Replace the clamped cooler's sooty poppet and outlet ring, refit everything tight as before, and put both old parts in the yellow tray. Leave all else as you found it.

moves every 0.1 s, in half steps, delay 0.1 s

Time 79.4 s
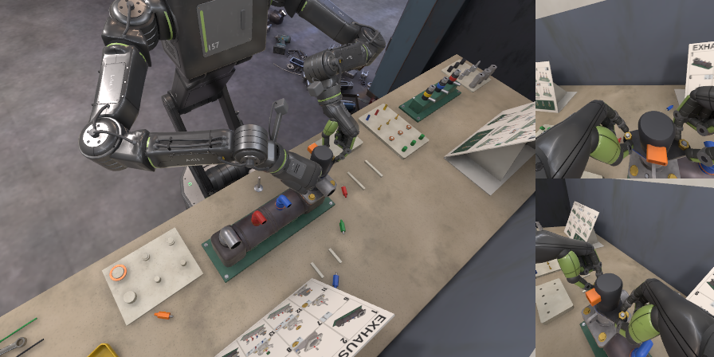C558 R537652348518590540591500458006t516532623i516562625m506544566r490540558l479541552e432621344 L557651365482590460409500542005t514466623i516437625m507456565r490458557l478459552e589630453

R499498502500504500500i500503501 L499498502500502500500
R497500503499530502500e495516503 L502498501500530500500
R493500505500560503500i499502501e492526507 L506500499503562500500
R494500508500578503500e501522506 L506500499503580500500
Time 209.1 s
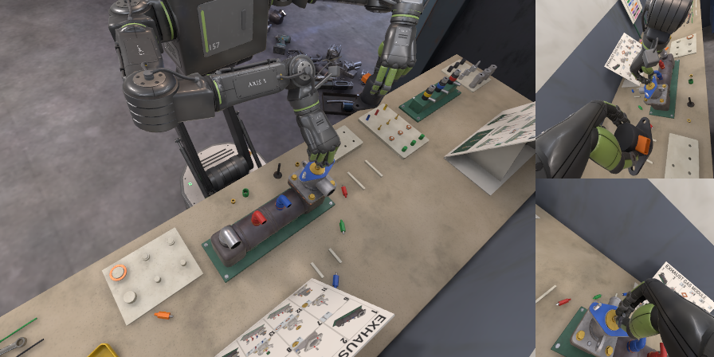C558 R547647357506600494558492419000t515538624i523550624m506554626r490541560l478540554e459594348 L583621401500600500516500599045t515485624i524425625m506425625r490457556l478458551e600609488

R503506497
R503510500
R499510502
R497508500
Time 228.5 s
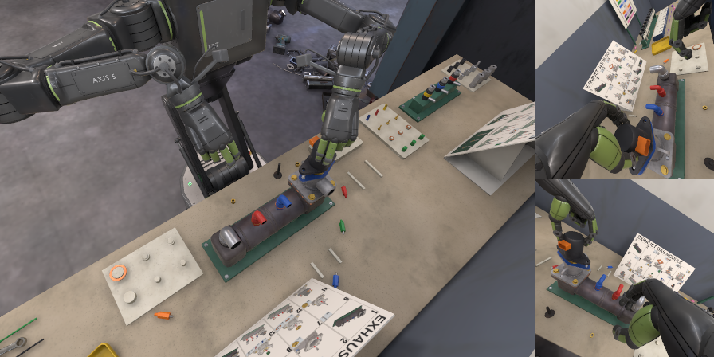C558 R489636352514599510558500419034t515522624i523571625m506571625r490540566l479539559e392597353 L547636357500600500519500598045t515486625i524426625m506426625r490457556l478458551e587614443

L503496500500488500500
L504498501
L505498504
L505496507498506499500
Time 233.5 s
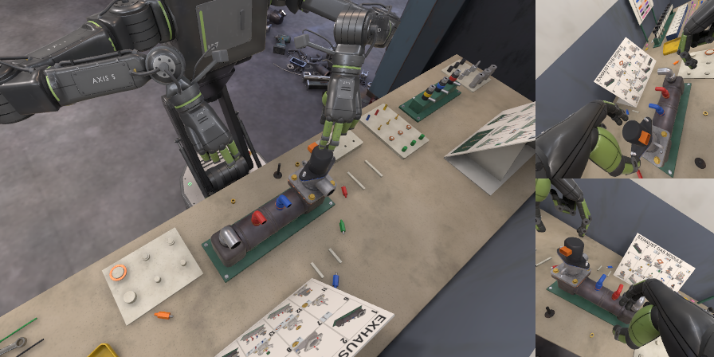C558 R488636352514598510558500419034t515522624i523571625m506571625r490540566l479539559e392597353 L547629366496600499501501600064t515493624i524414625m507414625r490459565l479461559e591611448

L504504578500464510500e523500554
L502504577500466510500
L501502575500466510500
L500502567500470510500
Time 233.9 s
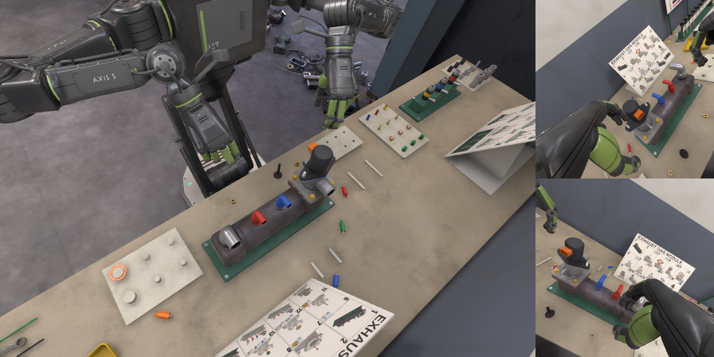C558 R489636352514599510558500419034t515522624i523571625m506571625r490540566l479539559e392597353 L548630385488599495471502596064t515493624i524414625m507414625r490460566l479461559e597612463

L501502552499476507500
L501502534501486506500
hold
hold
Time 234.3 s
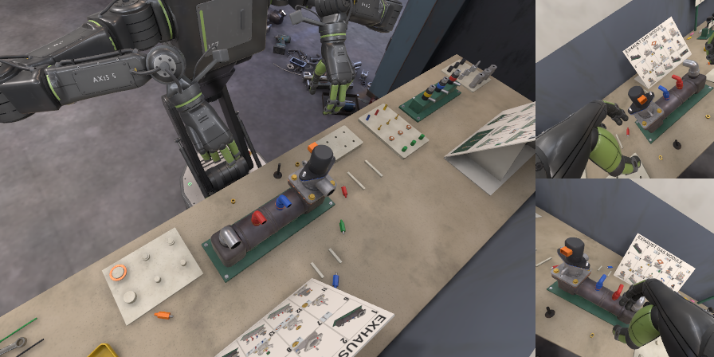C558 R489636352514599510558500419034t515522624i523571625m506571625r490540566l479539559e392597353 L548631394484598492457500590064t515493624i524414625m507414625r490460566l479461559e598613468

hold
hold
hold
L499498502
hold
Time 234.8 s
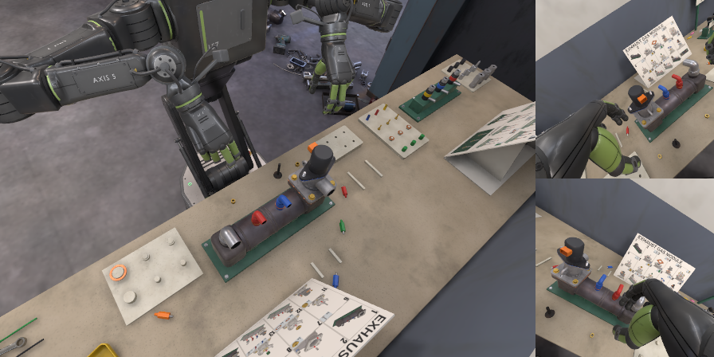C558 R489636352514599510558500419034t515522624i523571625m506571625r490540566l479539559e392597353 L548631394484598493457500590064t515493624i524414625m507414625r490460566l479461559e598613468

L499498502
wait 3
Lt500502501i499497501m499505499
Lt500508501i496491501m498521490
Lt500514500i493485499m499536472
Lt500516498i493485497m500535460
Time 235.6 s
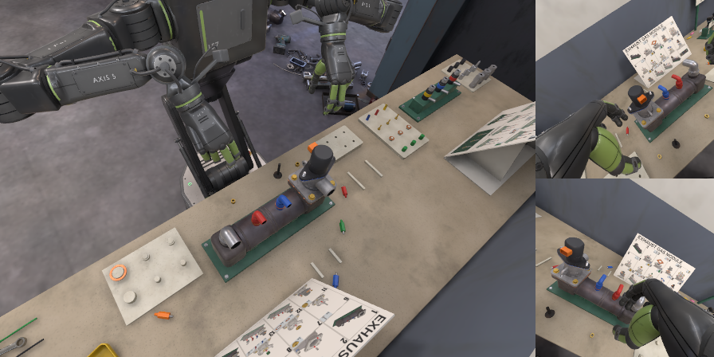C558 R489636352514599510558500419034t515522624i523571625m506571625r490540566l479539559e392597353 L548631394484598493457500590065t515496625i523409626m505422622r490460566l479461559e598613468

Lt500512498m502520462
Li498496499
hold
Lm500500497
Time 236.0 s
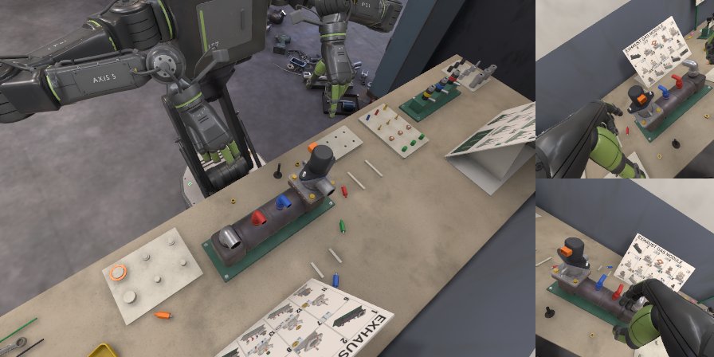C558 R489636352514599510558500419034t515522624i523571625m506571625r490540566l479539559e392597353 L548631394484598493457500590072t515512623i516394623m506456577r490460566l479461559e598613468

hold
Rt500496501i500506502m500496498
Rt500486502i498517503m499483487
Rt500475501i496527501m499474469
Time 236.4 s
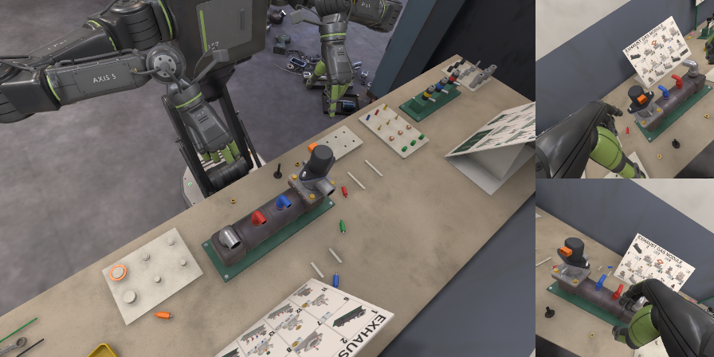C558 R489636352514599510558500419037t515520625i523575626m506569624r490540566l479539559e392597353 L548631394484598493457500590072t515513623i515395624m506456574r490460566l479461559e598613468

Rt501472498i495527497m500478460
Rt501479497i494517496m501490468
Rt500489497m501498481
Rm500500491
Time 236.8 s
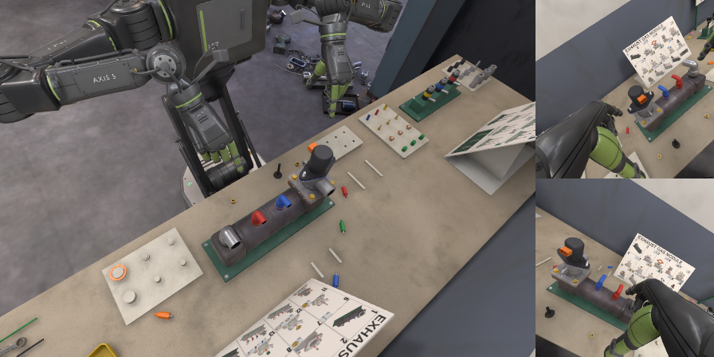C558 R489636352514599510558500419071t515489623i516605624m506543579r490540566l479539559e392597353 L548631394484598493457500590072t515513623i515395624m506456574r490460566l479461559e598613468

hold
R500500503t500506501i499496501 L500500503500498500500t500495501i499504501
R500512503503500497500 L497512503497496503500
R499524504505500494500t500509501i499491501 L496526502496496505500t501492501i500508501
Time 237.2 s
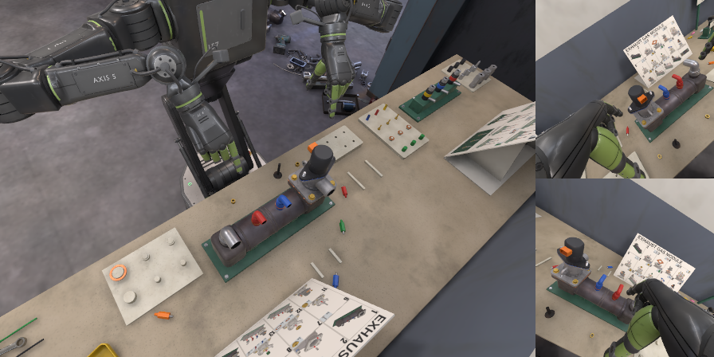C558 R489636352514598510558500419067t515491624i515603625m506543575r490540566l479539559e392597353 L548631394484598492456500590068t515510624i515397625m506456574r490460566l479461559e598613468

R499532504506500492500t500507500 L496536502495494506500t500493501i500507501
R499534504506500489500t500511500i500489500 L494542501494494511500t500488500i500511500
R499536504506500489500t500504501i500497501m500500499 L494544501494494511500t500496501i500503501
R497536503508500491500t500507501i500493501m500500497r500500497l500500498 L496544502494492511500t500494501i500505501m501500497r500500497l500499498
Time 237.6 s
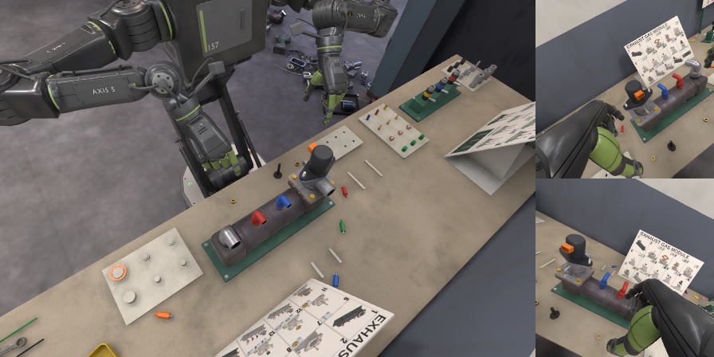C558 R489644353521597515558500419050t515502624i515592625m506543575r490540566l479539559e389600355 L546640393478597488453500588051t515499625i515408626m506456574r490460566l479461559e598618471

R499536504508500491500t500505500i500493500m501500500r500500501l500499500 L496544502492492509500t500492500i500508500m501500500r500501500l500500501
R500536503508500491500t500509499i500492499m500500501r500500501l500500501 L496544502492494509500t500499500i500500499r500500501l500500501
R500536503505500491500t500508499i500493499 L496544502495494509500t500497500i500502500m500500499r500500499l500500499
R499536502505502491500t500510500i500489500 L496544502495492509500t500496499i500504499m499500501r500500501l501500500
